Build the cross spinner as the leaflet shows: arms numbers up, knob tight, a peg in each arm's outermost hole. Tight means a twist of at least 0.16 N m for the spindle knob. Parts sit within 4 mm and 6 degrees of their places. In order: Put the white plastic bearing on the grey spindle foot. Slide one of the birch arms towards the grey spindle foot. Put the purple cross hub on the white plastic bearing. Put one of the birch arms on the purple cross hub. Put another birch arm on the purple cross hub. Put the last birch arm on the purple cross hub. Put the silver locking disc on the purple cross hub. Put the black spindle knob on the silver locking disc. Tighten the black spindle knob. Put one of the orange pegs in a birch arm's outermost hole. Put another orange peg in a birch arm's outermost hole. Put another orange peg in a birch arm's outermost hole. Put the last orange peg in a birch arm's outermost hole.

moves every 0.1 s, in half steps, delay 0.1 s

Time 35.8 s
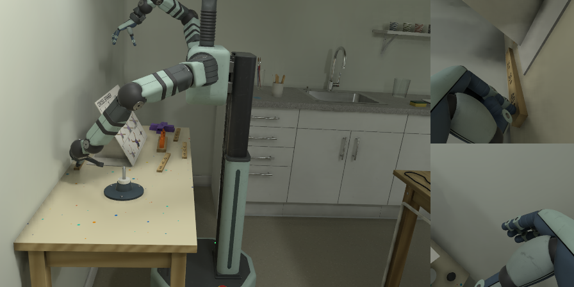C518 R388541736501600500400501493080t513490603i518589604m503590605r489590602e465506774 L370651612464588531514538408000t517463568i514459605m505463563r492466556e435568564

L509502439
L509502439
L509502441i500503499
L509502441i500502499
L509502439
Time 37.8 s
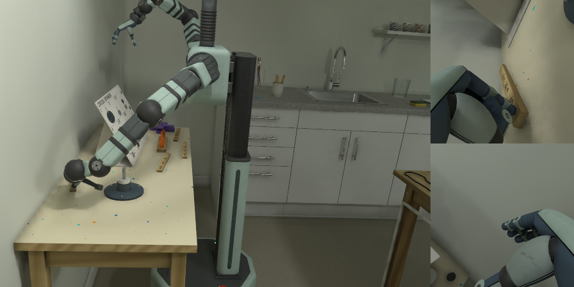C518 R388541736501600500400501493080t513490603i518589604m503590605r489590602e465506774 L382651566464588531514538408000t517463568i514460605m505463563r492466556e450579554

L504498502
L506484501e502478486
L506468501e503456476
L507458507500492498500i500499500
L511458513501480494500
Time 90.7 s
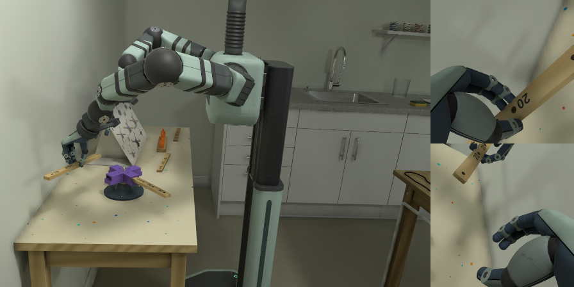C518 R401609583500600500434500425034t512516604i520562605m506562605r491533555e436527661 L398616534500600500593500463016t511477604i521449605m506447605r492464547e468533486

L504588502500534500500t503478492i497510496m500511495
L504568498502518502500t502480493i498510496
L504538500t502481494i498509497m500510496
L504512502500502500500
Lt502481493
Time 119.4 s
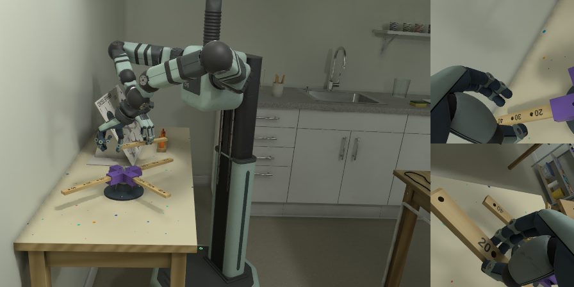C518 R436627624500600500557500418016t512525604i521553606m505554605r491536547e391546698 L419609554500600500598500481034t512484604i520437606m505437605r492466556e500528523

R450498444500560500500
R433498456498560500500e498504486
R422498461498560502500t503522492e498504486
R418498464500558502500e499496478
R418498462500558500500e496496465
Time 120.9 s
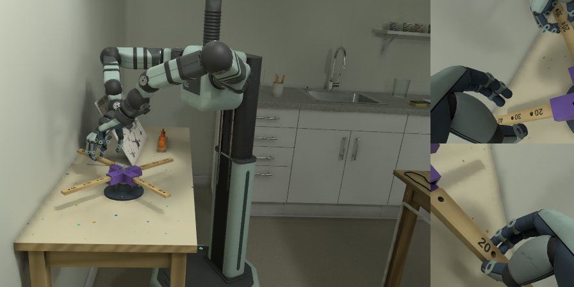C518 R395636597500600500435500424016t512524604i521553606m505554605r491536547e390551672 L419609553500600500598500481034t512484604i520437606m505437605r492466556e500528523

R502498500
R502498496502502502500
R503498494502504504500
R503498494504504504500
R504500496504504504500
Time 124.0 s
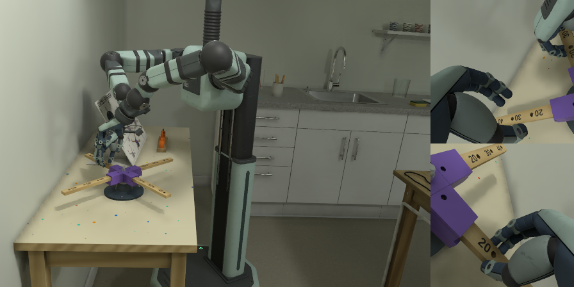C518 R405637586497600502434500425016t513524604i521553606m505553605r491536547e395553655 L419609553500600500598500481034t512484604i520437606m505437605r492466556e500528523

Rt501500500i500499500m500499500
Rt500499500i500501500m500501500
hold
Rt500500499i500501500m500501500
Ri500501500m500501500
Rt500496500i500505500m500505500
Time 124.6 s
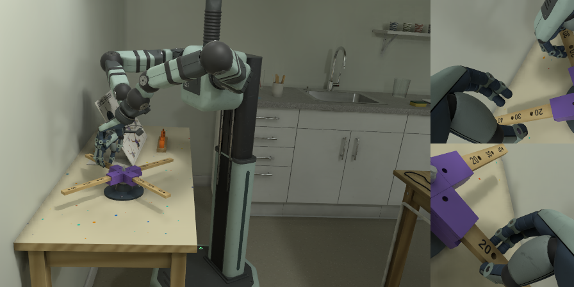C518 R406637586498600502434500425021t512522604i521555606m505555605r491536547e395553655 L419609553500600500598500481034t512484604i520437606m505437605r492466556e500528523

Rt500492500i500509499m500508500r500499504
Rt500490501i499511500m500511500
Rt500490500i499511500m500511500r500499504
Rt500490500i499511500m500511500r500499504
Rt500489500i500511500m500511500r500499504
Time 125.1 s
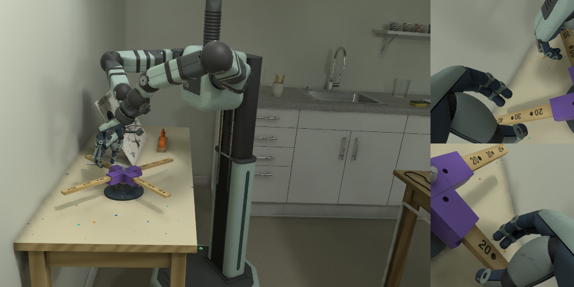C518 R406637586498600502434500425041t512512605i520566606m505566605r491535551e395553655 L419609553500600500598500481034t512484604i520437606m505437605r492466556e500528523

Rt500488500i500511500m500512500
Rt500490500i500509500m500509500
hold
hold
hold
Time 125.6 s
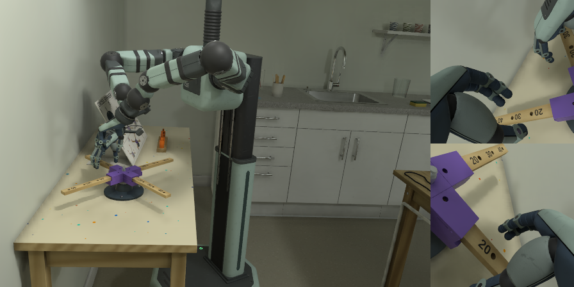C518 R406637586498600502434500425073t512496604i520582606m505582605r491534555e395553655 L419609553500600500598500481034t512484604i520437606m505437605r492466556e500528523

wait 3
R502498502
R502496502
R502486502
R502470502
R502452504
R502434504496498498500
R502418504494498495500e493454525
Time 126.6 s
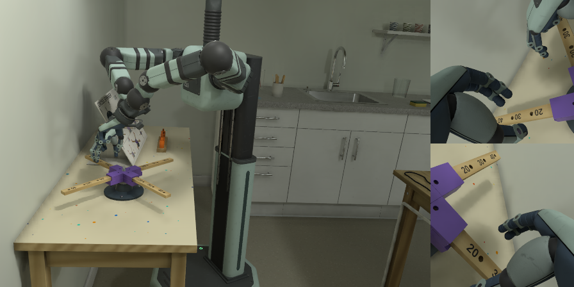C518 R406630586498600502434500425073t512496604i520582606m505582605r491534555e395549655 L419609553500600500598500481034t512484604i520437606m505437605r492466556e500528523

R500402504496498496500e496450522
R502394504500498498500
R502392504502496500500e510420515
R504392504e518412516
R504390504500498500500e524410521
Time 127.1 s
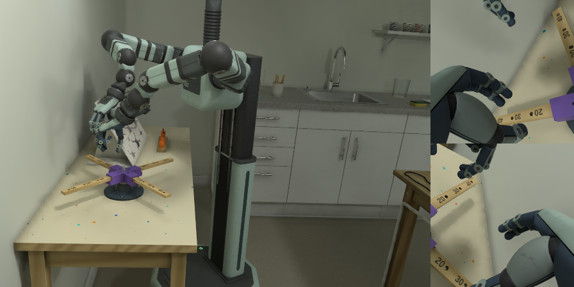C518 R406603586500600500436500423073t512496604i520582606m505582605r491534555e395532661 L419609553500600500598500481034t512484604i520437606m505437605r492466556e500528523

R500394516500496500500e524416537
R494404538500496500500
R487422563500496500500
R480448586500496500500
R476474602500496500500e503490613
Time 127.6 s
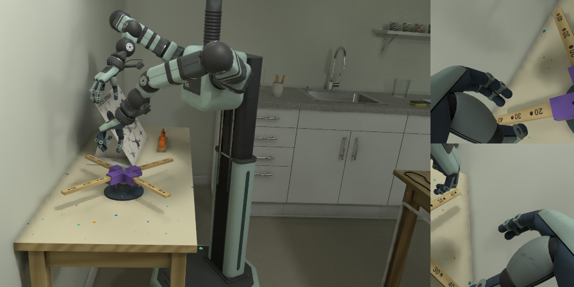C518 R404578595500600499439500421073t512496604i520582606m505582605r491534555e400513674 L419609553500600500598500481034t512484604i520437606m505437605r492466556e500528523

R476490606500496500500
R478498606500496500500
R478500606
R476500606502498500500
R476500606502496500500
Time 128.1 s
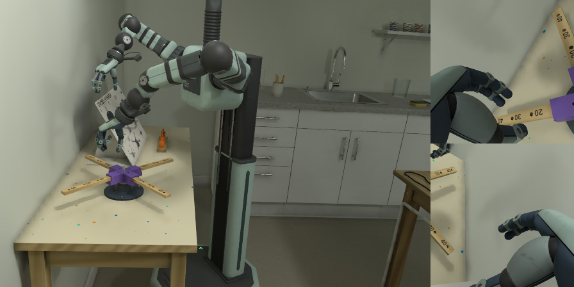C518 R397575624500600499441499419073t512496604i520582606m505582605r491534555e402516707 L419609554500600500598500481034t512484604i520437606m505437605r492466556e500528523

R476500606
R478500606500496500500
R478500604
R478500604502496500500
R476500604
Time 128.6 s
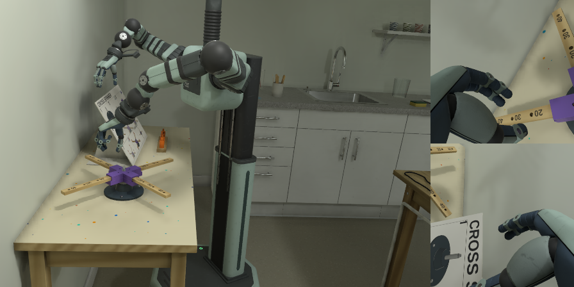C518 R389576653500600499444499417073t512496604i520582606m505582605r491534555e413534735 L419609554500600500598500481034t512484604i520437606m505437605r492466556e500528523

R476498604500498498500
R482498587500498498500e541546531 Le498502500
R489498557502498500500e530518518
R492500537e521502512
R495498530e519500510
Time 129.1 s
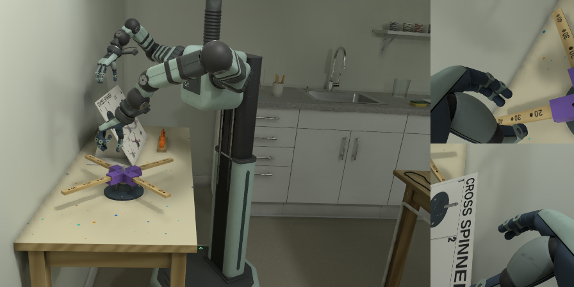C518 R384576675500600499446500416073t512496604i520582606m505582605r491534555e425549747 L419609554500600500598500481034t512484604i520437606m505437605r492466556e500528523

R497498530e517502512
R495498530500498500500e517500508
R494498532e517498508
R490498555500498500500e528496515
R482498585e542492519
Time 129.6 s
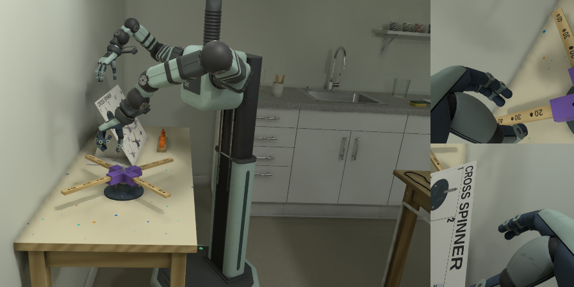C518 R381576684500600499447500415073t512496604i520582606m505582605r491534555e431549750 L419609554500600500598500481034t512484604i520437606m505437605r492466556e500528523

R478498602500496500500e544482517
R478498604e535476512
R476498602500496500500e523470507
R476498600e514464502
R476498602500496502500e508452497
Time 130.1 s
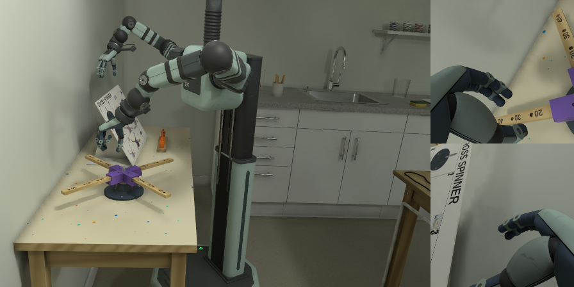C518 R374576712501600499450499414073t512496604i520582606m505582605r491534555e441544754 L419609554500600500598500481034t512484604i520437606m505437605r492466556e500528523

R478500602e499440490
R479508596502496500500e488444485
R480520590502496500500e474446477
R479544576e472462479
R485572559502496500500e475488487
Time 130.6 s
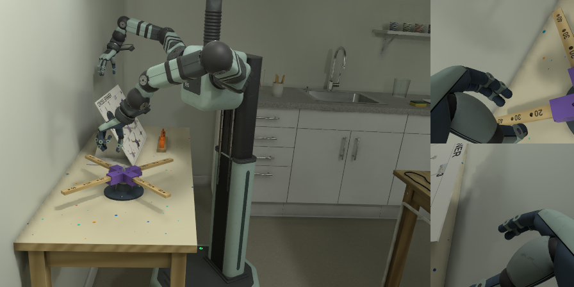C518 R368579739500600499453499412073t512496604i520582606m505582605r491534555e439530750 L419609554500600500598500481034t512484604i520437606m505437605r492466556e500528523

R494592538e482516498
R500602518500498500500e489540507
R502606502500498502500
R502606496500496502500
R504606496
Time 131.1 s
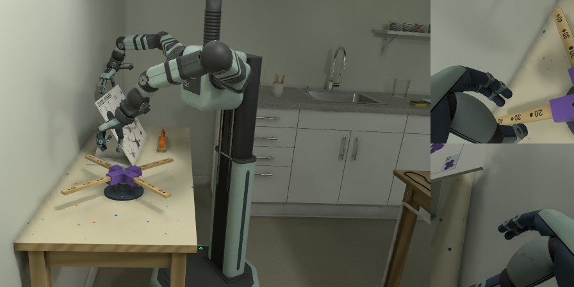C518 R366606746500600499455499410073t512496604i520582606m505582605r491534555e435535750 L419609554500600500598500481034t512484604i520437606m505437605r492466556e500528523

R508606499502498500500
R522602499502498500500
R544592501
R550580502
R540566503500500500500
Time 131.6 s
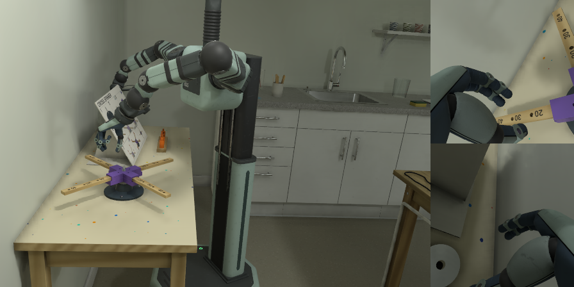C518 R372633746500600500457500410073t512496604i520582606m505582605r491534555e434545751 L419609554500600500598500481034t512484604i520437606m505437605r492466556e500528523

R524544501
R510518499
hold
hold
hold
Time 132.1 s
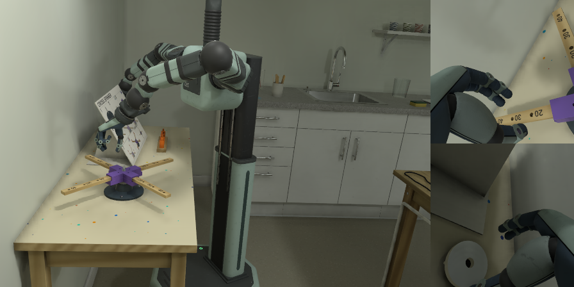C518 R376641746500600500458500409073t512496604i520582606m505582605r491534555e435548752 L419609554500600500598500481034t512484604i520437606m505437605r492466556e500528523

hold
hold
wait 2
R506510501
R510524503
R510532503500500502500
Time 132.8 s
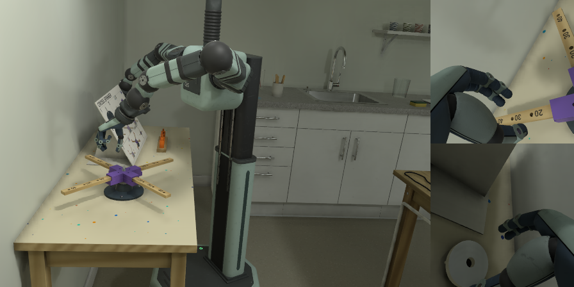C518 R376642747500600500458500409073t512496604i520582606m505582605r491534555e435549752 L419609554500600500598500481034t512484604i520437606m505437605r492466556e500528523

R506536503
R504532500
R504524498
R504512500
R502502500
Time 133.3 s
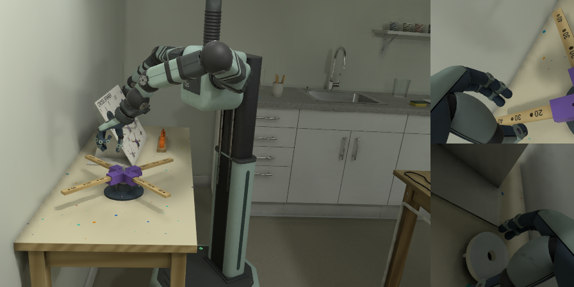C518 R378651747500600500458500409073t512496604i520582606m505582605r491534555e432553750 L419609554500600500598500481034t512484604i520437606m505437605r492466556e500528523

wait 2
Rt500502500i500499500m500499500
Rt500505500i500496500m500495500
Rt500509500i500493500m500492500
Rt500510500i500491500m500490500
Rt500502500i500500499m500499500
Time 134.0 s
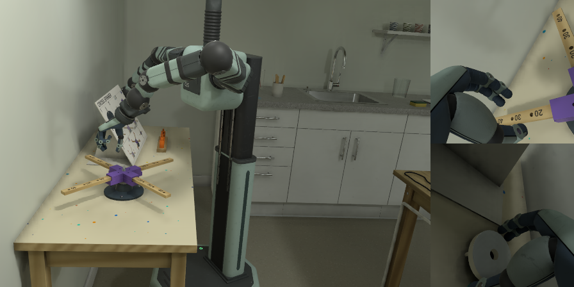C518 R377651747500600500458500409064t512501605i520578606m505577605r491534555e431553750 L419609554500600500598500481034t512484604i520437606m505437605r492466556e500528523

Rt501513500i500495500m500494499r500500499
Rt502524497i499489500m500489498r500500498
Rt502533493i499483499m500483496
R502496498m500484497r500500498
R502488498t502530493i499482498m499482496r500500498
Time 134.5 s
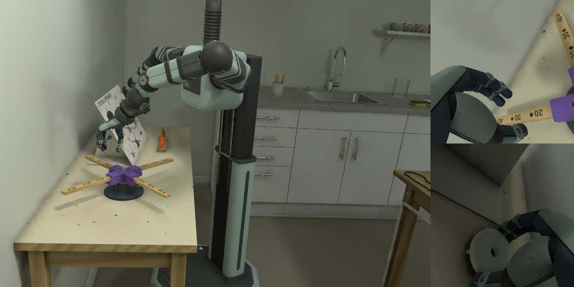C518 R377651748500600500458500409051t513509605i520573606m505572605r491534553e431553750 L419609554500600500598500481034t512484604i520437606m505437605r492466556e500528523

R502476500t502528494i499483498m499484497r500500498
R504462500t502524496i499487499m500487498r500500498
R504454498t501519497i499490499m500490498r500500498
R502468498t501514498i499493500m500493499r500501498
Rt501510499i499495500m500495499r500501498
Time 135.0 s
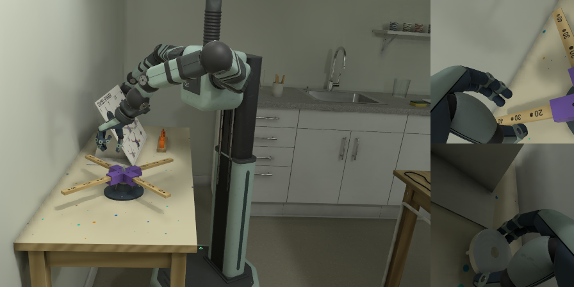C518 R378645748500600500458500409051t512508605i520572605m505571605r491534550e435549752 L419609554500600500598500481034t512484604i520437606m505437605r492466556e500528523

Rt501508500i500496500m500496500r500501498
Rt501511499i500495500m500495499r500501498
Rt501517498i500492500m500492499
R504496498t501525496i499488499m500488498
R492482499t502526495i499487499m500487497 L514504487
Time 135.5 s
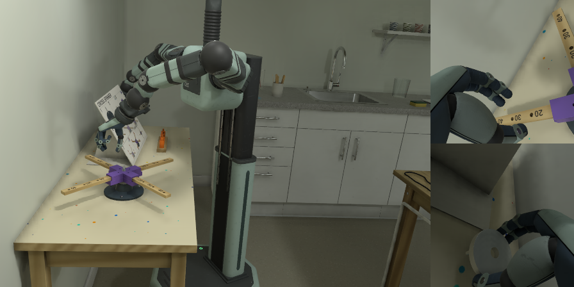C518 R377643747500600500458500409052t513508604i520573605m505571605r491536547e435549752 L419609554500600500598500481034t512484604i520437606m505437605r492466556e500528523

R472458497500498500500m500487498 L530514467
R464432496t502523496m500488498 L546526447
R466408496500496500500t501521497i499489499m500489498 L558534432500500498500
R478392498500494500500t501517498i499491500m500491499 L565536427
R488388501500492500500t501514499i499493500m500493499 L567536425
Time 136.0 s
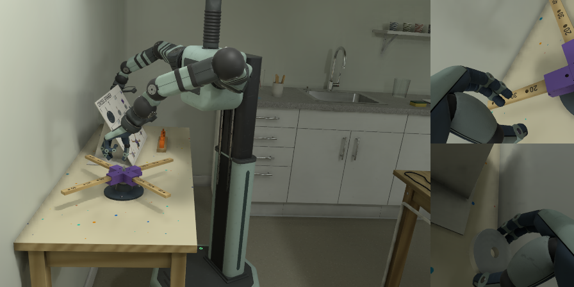C518 R370630747500600500459500409051t512508604i520572605m505571605r491536547e434545751 L427614544500600500598500481034t512484604i520437606m505437605r492466556e511532520

R494388501500492500500t501511499i499494500m500494499 L565536427
R498388500500492500500t501510499i499494500e492440485 L565538427
R500388498500492500500t501513499e500422482 L558534432
R502390496500492500500t501517498i499491500m500492499e505416476 L546526447
R508392485500492500500t501520498i499490500m500490499e513418473 L530516465
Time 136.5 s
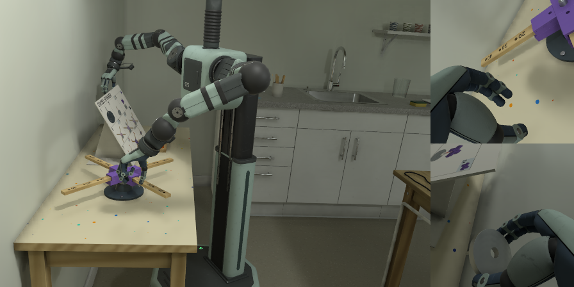C518 R368600747500600500466500406052t513507604i520573605m505571605r491536547e433530748 L444624524500600500598500481034t512484604i520437606m505437605r492466556e528540519

R514398465500490500500t501521498 L514506485
R523420442500490500500
R529446421500490500500t501520497
R535472405500490500500t501521497i499489499m500489498 L502498500
R538488398500490500500t501523496i499488499
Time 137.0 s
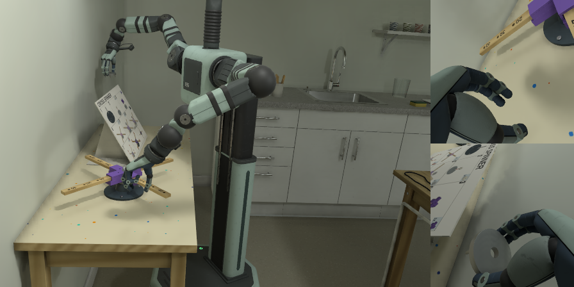C518 R371577735500600500474500403051t513508605i520572606m505571606r491536547e440514744 L448626520500600500598500481034t512484604i520437606m505437605r492466556e531542519

R538496398500492500500
R536498397500492500500t501522496
R536500395500492500500t501521497i499489499e506530517
R536498397500492500500t501519497i499490499m500490498 L502500500
R530498413498494500500t501517498i499491499m500491498
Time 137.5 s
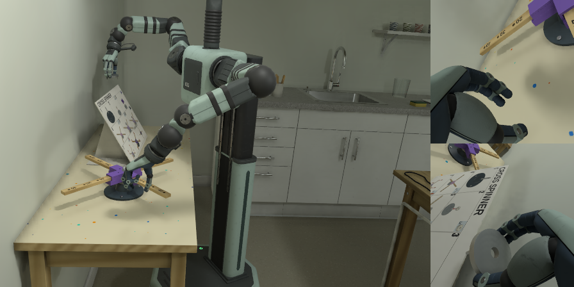C518 R381576706500600501482501402051t512508604i520572605m505571606r491536547e448518748 L448626519500600500598500481034t512484604i520437606m505437605r492466556e531542519

R521498442498496500500t501515499i499493500m500492499
R514498463t501513499m500494499
R514500469500496500500t501512499i500494500
R514500469t501515499i500493500e483524506
R514500469498500500500t501520498i499491500m500491499e462572514
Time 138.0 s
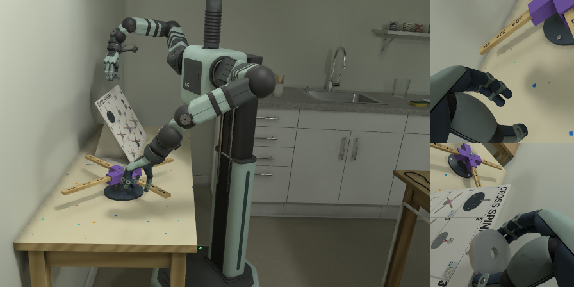C518 R386575690500600500486500401051t512507604i520572605m505571605r491536547e445522749 L448626519500600500598500481034t512484604i520437606m505437605r492466556e531542519

R515498455498498502500t501521497i499490499m500490498e435606509
R522498428500492502500t501521497e417588486
R531498407502490500500e409560467
R534498395502492500500t501520497e405550453
R536498393500492500500t501519498e406538441
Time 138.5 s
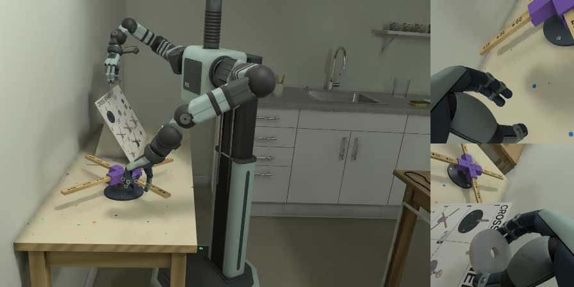C518 R391576673500600499491499400051t512508604i520572605m505571605r491536547e428542748 L447626520500600500598499481034t512484604i520437606m505437605r492466556e531542519

R536498395500492500500i499491500m500491499e413520432 Le504504498
R536496397500492502500t501518498e420500424
R536496397500492502500e427486419
R536498397498492500500e439476417
R534498397498492500500e449462414
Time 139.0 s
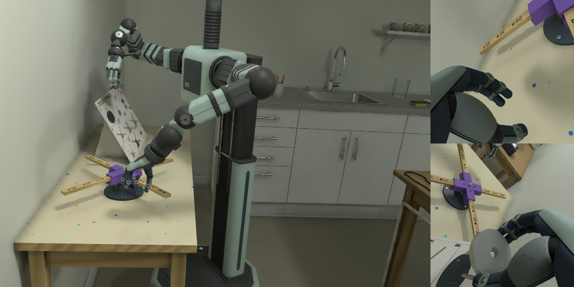C518 R401575644500600500498500400051t512508605i520572605m505571606r491536547e405545728 L448626519500600500598500481034t512484604i520437606m505437605r492466556e531542519

R534498395498492500500e456456408
R536496395498492500500e465452403
R536498399500492500500e471460398
R536498399500492500500
R534498397498492500500
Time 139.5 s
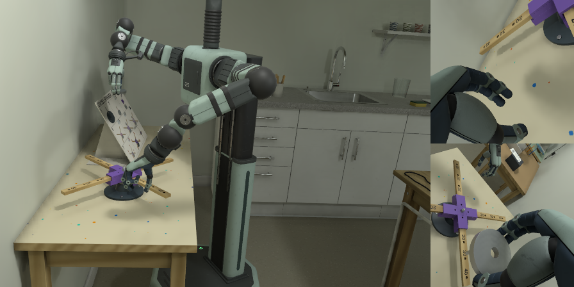C518 R410575615500600500506500400051t512508605i520572605m505571606r491536547e394534703 L448626519500600500598500481034t512484604i520437606m505437605r492466556e531542519

R534496397498492500500
R536498399498492500500e503488388
R536502399498492502500e509498390
R533512403498492500500
R530534413498490500500
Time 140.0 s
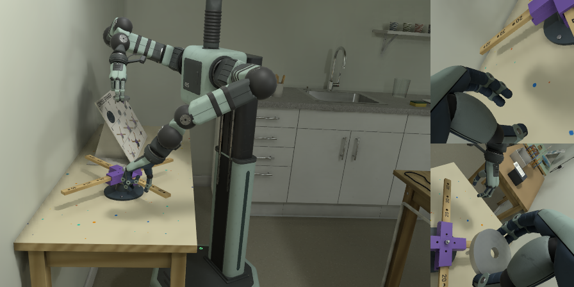C518 R419576586500600500513500401051t512508605i520572605m505571606r491536547e393529672 L448626519500600500598500481034t512484604i520437606m505437605r492466556e531542519

R522562430498490500500
R513586457498490500500
R506602483498490500500e494568479
R502606498498492500500e493572491
R500608504498492500500e494572497
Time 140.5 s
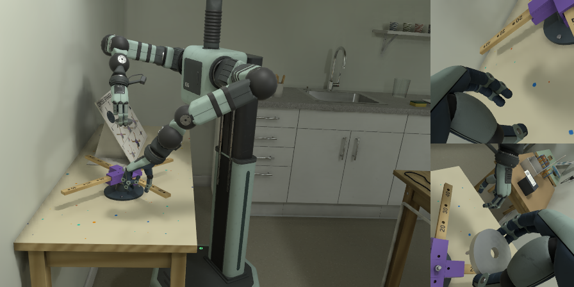C518 R425591569500600500522500402051t512508605i520572605m505571606r491536547e395539656 L448627519500600500598500481034t512484604i520437606m505437605r492466556e531542519

R500608502498492500500e498568498
R500602502500494500500e502562496
R502586502500496500500e504554496
R502558502e504538498
R502528504498498500500
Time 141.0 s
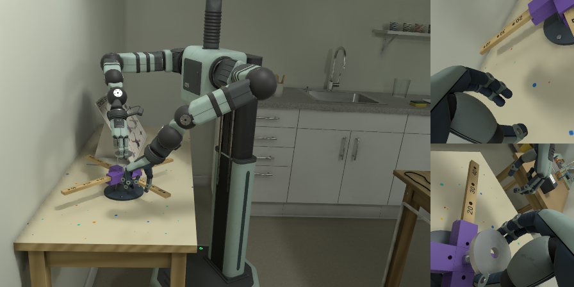C518 R425623569500600500528500404051t512508605i520572605m505571606r491536547e395556656 L448626519500600500598500481034t512484604i520437606m505437605r492466556e532542519

L502498504
hold
R500498502
R500498502
R502500502500500502500
R504508500498502502500
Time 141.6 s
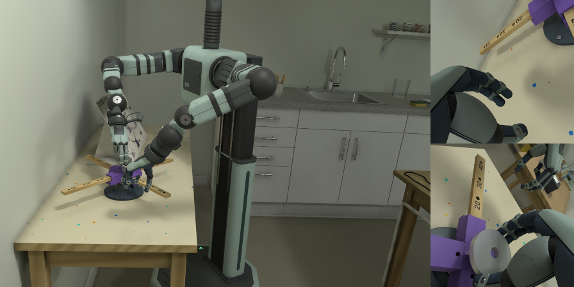C518 R425626569500600499529499404051t512508605i520572605m505571606r491536547e395559656 L448626519500600500598500481034t512484604i520437606m505437605r492466556e532543519

R504514498496502502500
R502516500
R502512502
hold
R500500502
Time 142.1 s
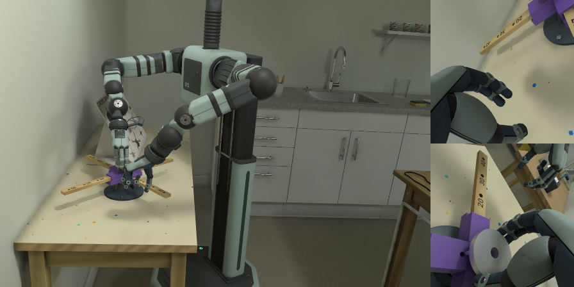C518 R425630569499600498528498404051t512508605i520572605m505571606r491536547e396561656 L448626519500600500598500481034t512484604i520437606m505437605r492466556e532543519

hold
hold
R502498502
hold
R502498504
hold
R500498504
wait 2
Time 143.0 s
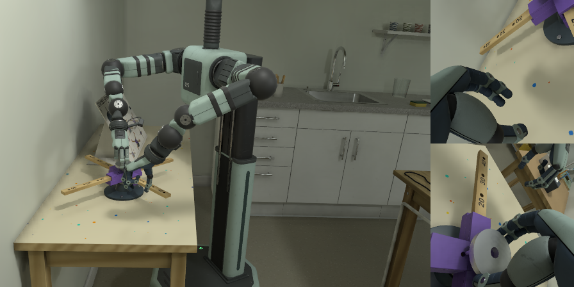C518 R425630569499600498528498404051t512508605i520572605m505571606r491536547e396561656 L448626519500600500598500481034t512484604i520437606m505437605r492466556e532543519

R502502502
R502506502
R502508504
R502506504
R500506504
R500506502
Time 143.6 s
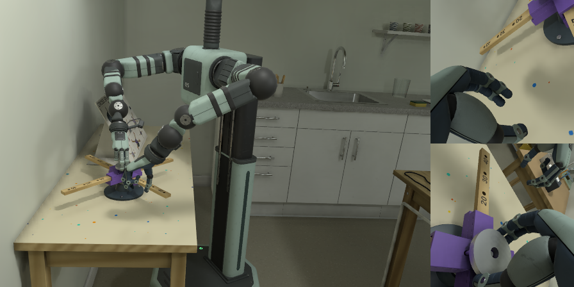C518 R425632569499600498528498404051t512508605i520572605m505571606r491536547e396562656 L448626519500600500598500481034t512484604i520437606m505437605r492466556e532543519

hold
hold
hold
R502498500
hold
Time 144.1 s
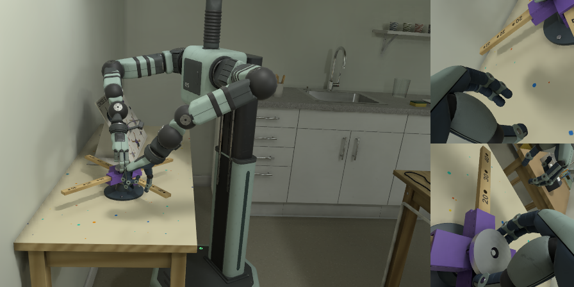C518 R425633569499600498528498404051t512508605i520572605m505571606r491536547e396562656 L448626519500600500598500481034t512484604i520437606m505437605r492466556e532543519

R504500502
R502500504
R501500506
R499500506
hold
